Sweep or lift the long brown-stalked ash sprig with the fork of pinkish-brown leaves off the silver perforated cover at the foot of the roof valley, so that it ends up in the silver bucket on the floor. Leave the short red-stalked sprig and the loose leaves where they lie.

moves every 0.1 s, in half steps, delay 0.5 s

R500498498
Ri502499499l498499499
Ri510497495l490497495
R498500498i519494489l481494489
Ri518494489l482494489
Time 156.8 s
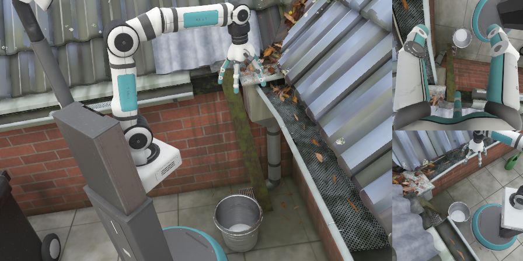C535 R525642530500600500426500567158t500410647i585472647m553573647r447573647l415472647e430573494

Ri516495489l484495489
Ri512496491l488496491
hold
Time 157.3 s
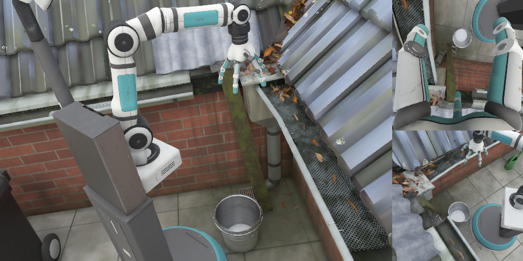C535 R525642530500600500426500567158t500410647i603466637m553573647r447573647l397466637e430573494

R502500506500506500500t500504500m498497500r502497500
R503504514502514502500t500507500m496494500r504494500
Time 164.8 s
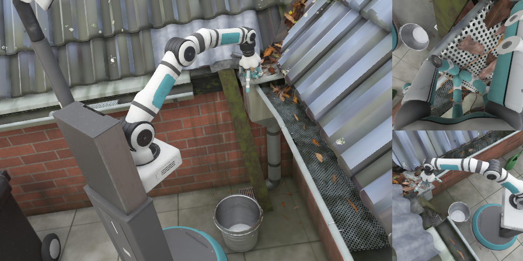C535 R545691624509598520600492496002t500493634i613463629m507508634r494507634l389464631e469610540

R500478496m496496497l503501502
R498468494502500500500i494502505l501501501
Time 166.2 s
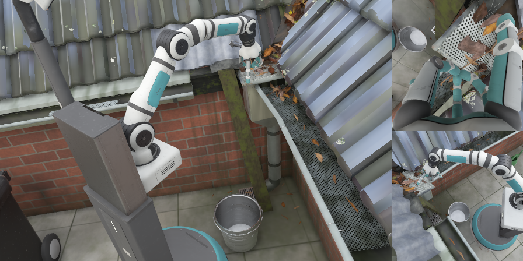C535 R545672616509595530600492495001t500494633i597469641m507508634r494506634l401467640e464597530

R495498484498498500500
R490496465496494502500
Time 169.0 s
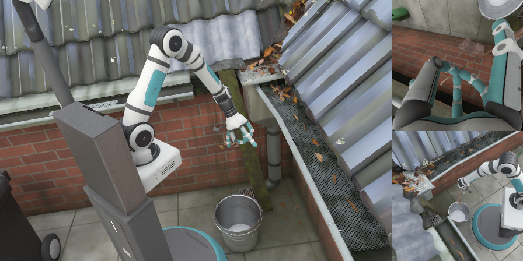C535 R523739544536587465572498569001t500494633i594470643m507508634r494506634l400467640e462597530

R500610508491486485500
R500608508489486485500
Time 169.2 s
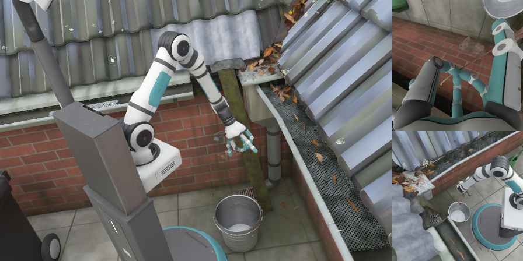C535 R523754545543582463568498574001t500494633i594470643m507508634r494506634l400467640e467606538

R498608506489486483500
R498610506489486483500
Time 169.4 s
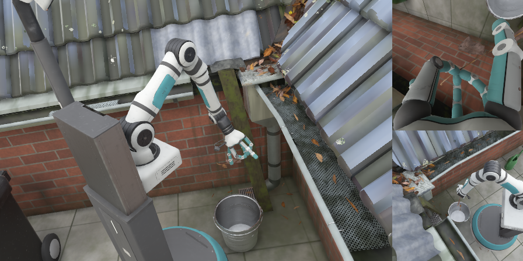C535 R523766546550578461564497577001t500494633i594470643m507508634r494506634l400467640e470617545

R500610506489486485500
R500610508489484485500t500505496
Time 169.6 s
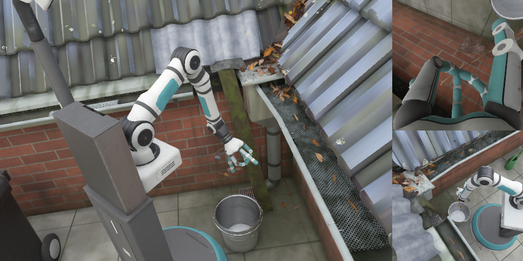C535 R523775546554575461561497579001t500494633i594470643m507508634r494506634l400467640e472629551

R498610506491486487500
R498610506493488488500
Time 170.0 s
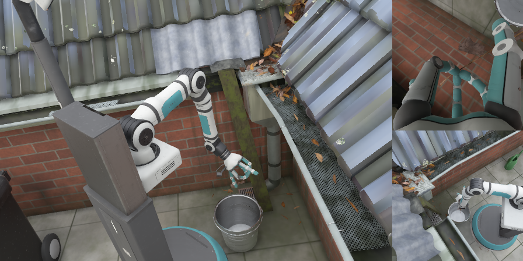C535 R523798548566564461552498585001t500494633i594470643m507508634r494506634l400467640e472658559

R502570500500498498500
R500548500
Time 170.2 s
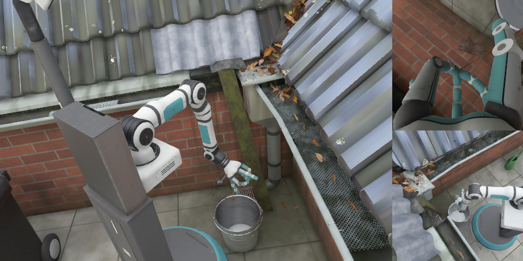C535 R523813549572558462547500588001t500494633i594470643m507508634r494506634l400467640e469672560

R500522500
R500506500
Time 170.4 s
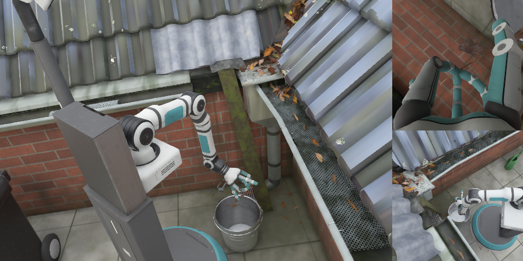C535 R523824549574555462545500589001t500494633i594470643m507508634r494506634l400467640e467686559

hold
hold
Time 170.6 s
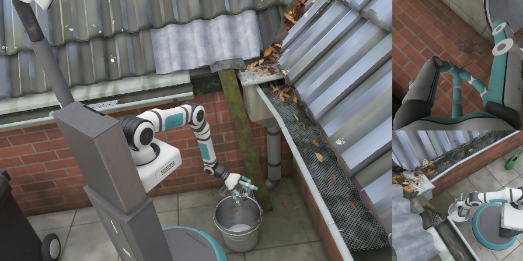C535 R523831549575555462545500589001t500494633i594470643m507508634r494506634l400467640e464696556

hold
hold
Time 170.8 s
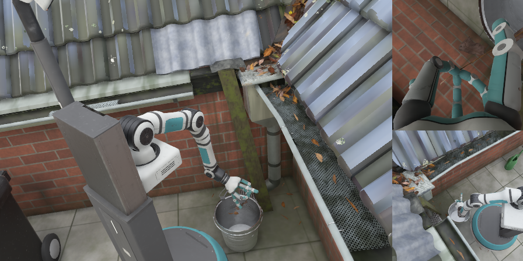C535 R523833549575555463545500590001t500494633i594470643m507508634r494506634l400467640e463699555

hold
R502498500
hold
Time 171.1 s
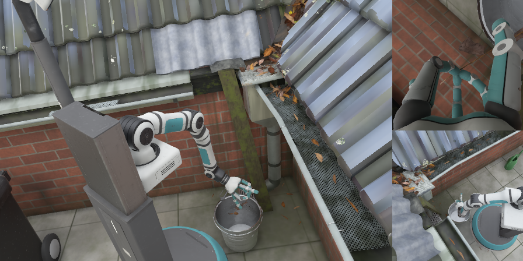C535 R523833549575555463544500590001t500494633i594470643m507508634r494506634l400467640e463699555

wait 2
R498502498
R498508498e500510500
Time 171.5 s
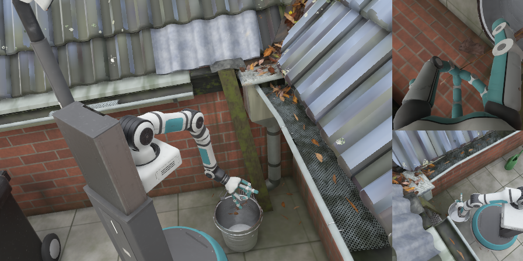C535 R523833550575555463544500590001t500494633i594470643m507508634r494506634l400467640e464699555

R500518500e500520500
R500528500e502530500
R500538498e500538500
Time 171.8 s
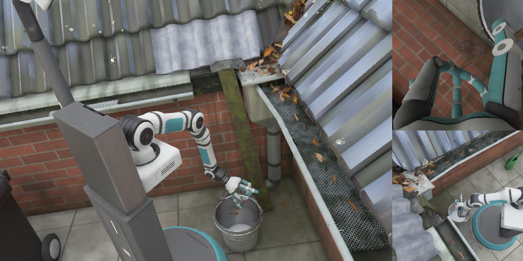C535 R523833550575555463544500590001t500494633i594470643m507508634r494506634l400467640e464699555

R500546498e500548498
R500552500e498556496
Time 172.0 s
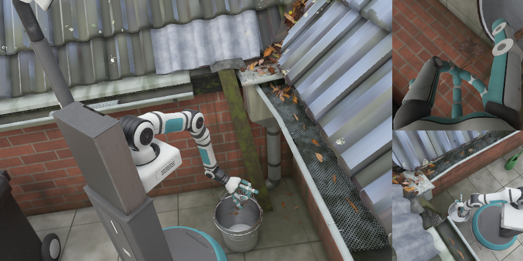C535 R523834550575555463544500590001t500494633i594470643m507508634r494506634l400467640e463700554

R500550500e498554496
R500544498e500546498
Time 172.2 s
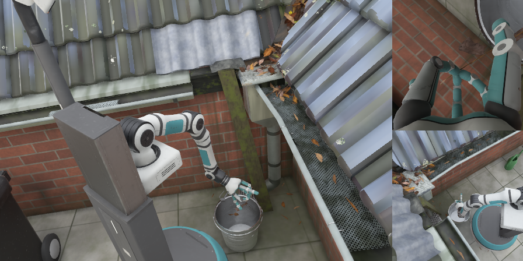C535 R523837550575555463544500590001t500494633i594470643m507508634r494506634l400467640e463703554

R500540498e502542500
R500544498e500546498
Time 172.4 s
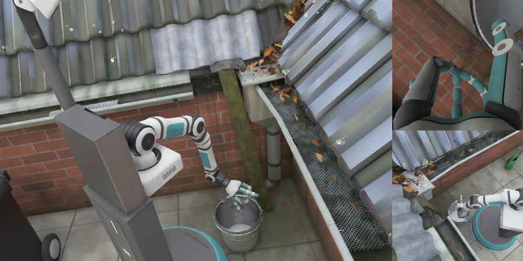C535 R523842550575555463544500590001t500494633i594470643m507508634r494506634l400467640e463709554

R500542500e500544498
R500538500e500540500
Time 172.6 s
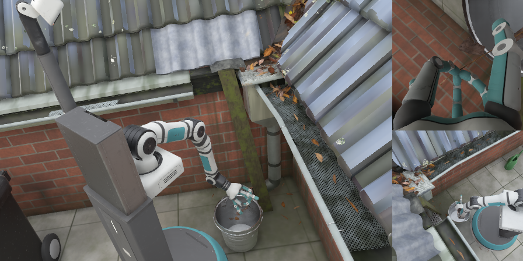C535 R523848550575555463544500590001t500494633i594470643m507508634r494506634l400467640e463715554

R500540500e500540500
R500542498e500544500
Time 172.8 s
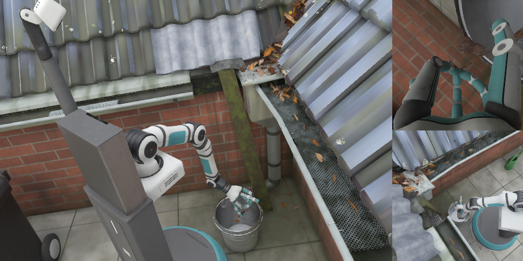C535 R523853549575555463544500590001t500494633i594470643m507508634r494506634l400467640e463719554

R500544498e500544500
R500542498e500542500
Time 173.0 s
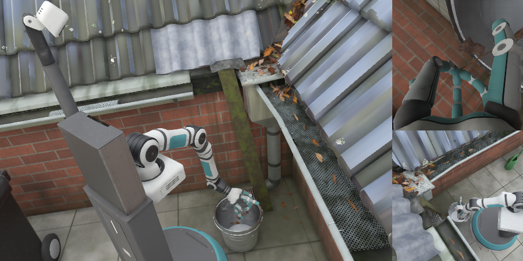C535 R523859550575555463544500590001t500494633i594470643m507508634r494506634l400467640e463724554

R500542500e500542500
R500542500e500544500
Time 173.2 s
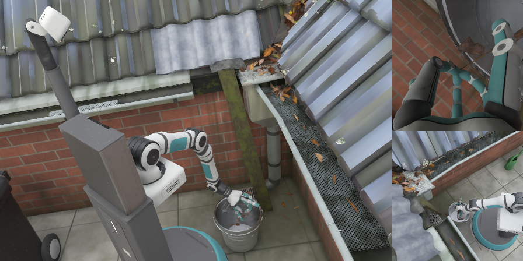C535 R523862550575555463544500590001t500494633i594470643m507508634r494506634l400467640e463728554

R500544500e500544500
R500544498e500546500
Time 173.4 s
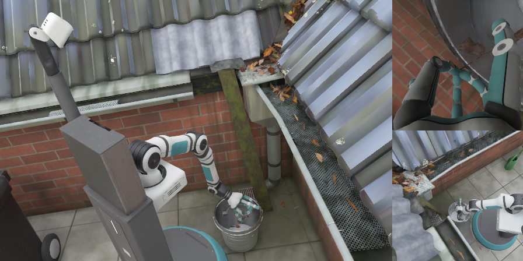C535 R523868550575555463544500590001t500494633i594470643m507508634r494506634l400467640e463733554

R500542498e500544500
R500540500e500542500
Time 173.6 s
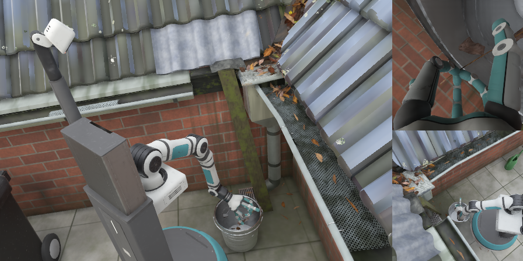C535 R523872550575555463544500590001t500494633i594470643m507508634r494506634l400467640e463738554

R500538500e500540500
R500534500e502534502
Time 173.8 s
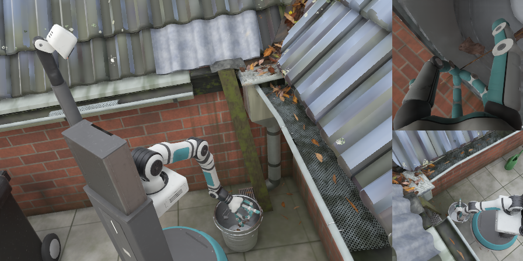C535 R523876550575555463544500590001t500494633i594470643m507508634r494506634l400467640e463743554

R500524500e504522506
R500512500
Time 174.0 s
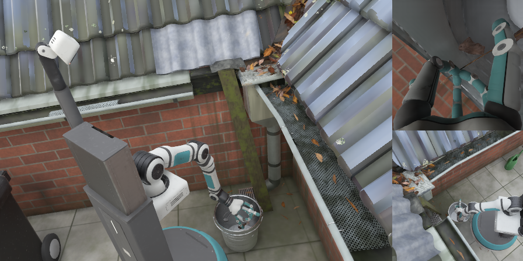C535 R523881549575555463544500590001t500494633i594470643m507508634r494506634l400467640e463748554

hold
hold
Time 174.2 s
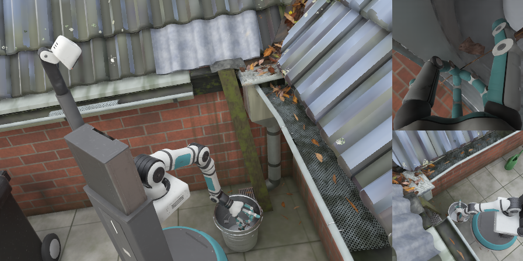C535 R523887549575555463544500590001t500494633i594470643m507508634r494506634l400467640e463752554

hold
hold
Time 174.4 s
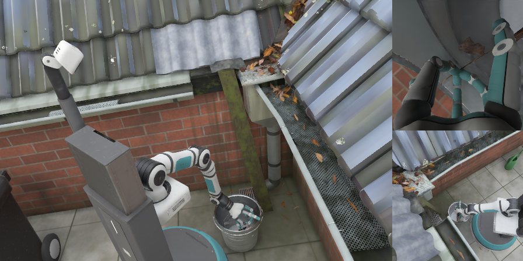C535 R523889550575555463544500590001t500494633i594470643m507508634r494506634l400467640e463755554

hold
R500498500t500503498m498498498r502498498l499500499
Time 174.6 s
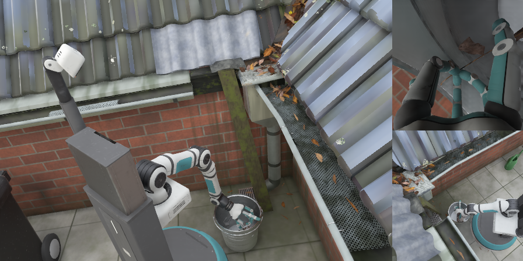C535 R523889550575555463544500590001t500494633i594470643m507508634r494506634l400467640e464755555

R500496500t500501500m500499500r501500500l499500500
R500494500t500499500m500501500r500501500
R500492498m501501500r499501500
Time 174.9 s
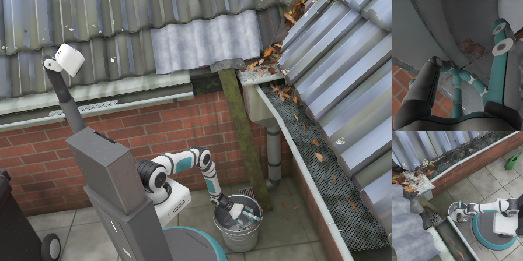C535 R523889550575555463544500590001t500494633i594470643m507508634r494506634l400467640e464755555

R496486500t500497499i503499498m500502499r499502499l497499498
R492476504t500494499i511496493m501504499r498504499l492498494
R486460507t500491500i514495490m503506499r497506499l491497493
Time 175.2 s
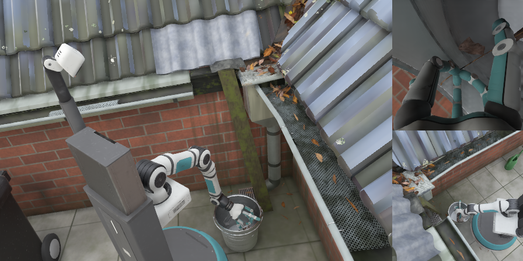C535 R523889550575555463544500590001t500494634i594470643m507508634r494506634l401468641e464755555

R480446509t500490500i513496490m505508499r495508500l492498493
R477428511t500489500i508497494m506509500r494509500l494498494
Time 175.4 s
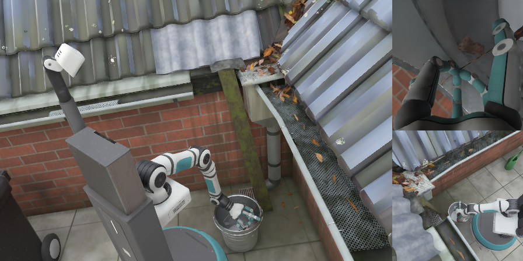C535 R523888550575555463544500590002t500493634i594470643m508508634r494507634l401467640e464754555

R475416513t500489500i505499496m506509500r494509500
R477406511t500489500i503499497m507509500r493510500
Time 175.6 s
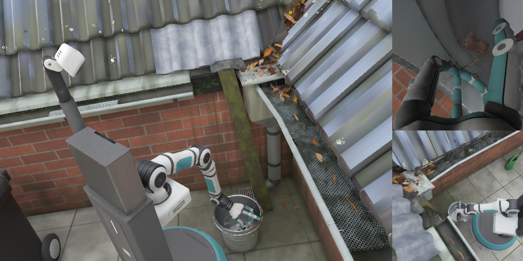C535 R523887550575555463544500590005t500492633i595469642m508509634r493508633l398467639e464751556

R477404511t500489502m507509504r493510502
R477404511t500489506i502499499m507510508r493510506
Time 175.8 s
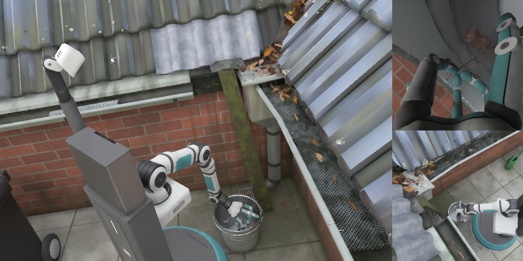C535 R521882551575555463544500590014t500486633i604466636m510513633r491511633l393465635e464745559

R480408509t500491508m507510511r495507507
R481418509t500491510r494509511l496499497
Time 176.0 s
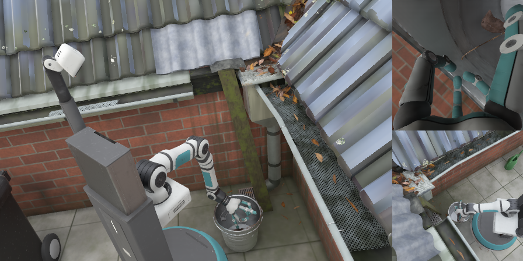C535 R518874552575555463544500590027t500479633i610464631m513518633r488516633l392465634e463736563

R486430507t500491507m506509506r493509508
R488448505t500492504m504506503r495507505
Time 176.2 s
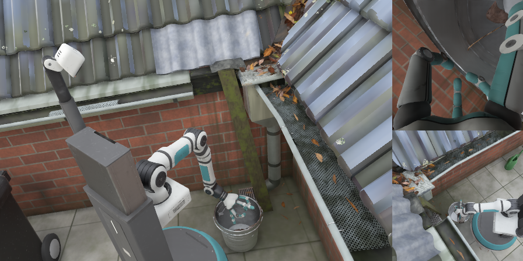C535 R516864553575555464544500590040t500472633i611464630m517523633r484522633l392465634e462725565

R492466502m502503502r497504502l497499497
R496482500
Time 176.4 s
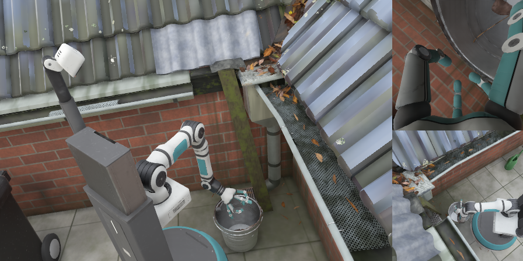C535 R513851555575555464544500590058t500463639i613463629m523531641r479529638l393465634e460715567

hold
Rt500499501
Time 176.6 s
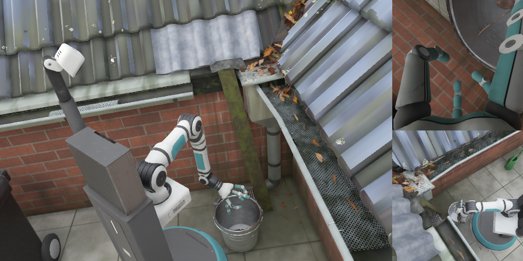C535 R511843556575555463544500590071t500458645i613463629m526536645r475535645l390465632e458708567

hold
hold
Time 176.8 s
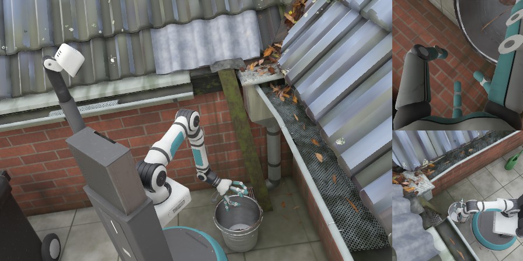C535 R510840556575555463544500590078t500454646i613463629m528539646r473538646l389464631e457704567

hold
hold
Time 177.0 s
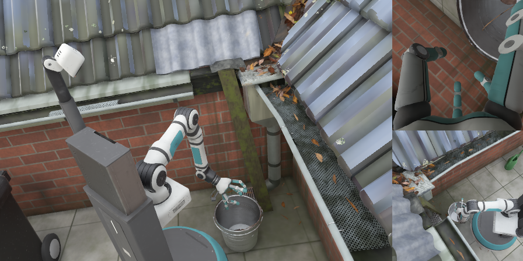C535 R510839556575555463544500590080t500453646i613463629m528539647r472539647l388464630e457703567

hold
hold
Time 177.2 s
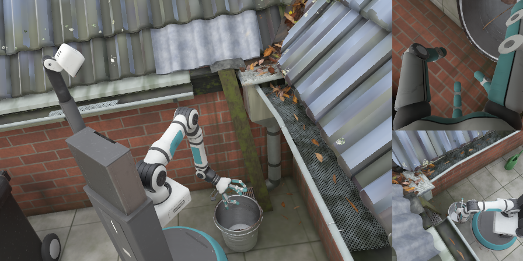C535 R510839556575555463544500590080t500452647i613463629m528539647r472539647l387464629e457703567

hold
hold
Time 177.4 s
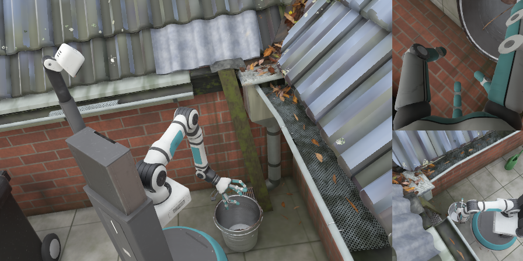C535 R510839556575555463544500590080t500452647i613463629m528539647r472539647l387464629e457703567

hold
hold
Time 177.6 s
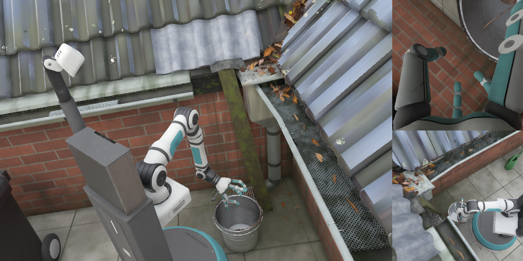C535 R510839556575555463544500590080t500452647i613463629m528539647r472539647l387464629e457703567

hold
hold
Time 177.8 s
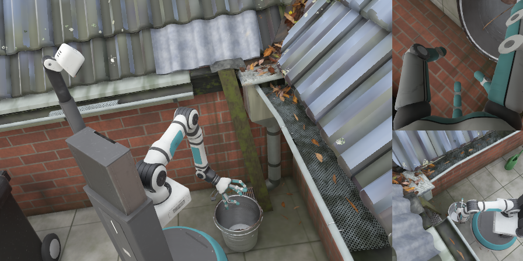C535 R510839556575555463544500590080t500452647i613463629m528539647r472539647l387464629e457703567

done
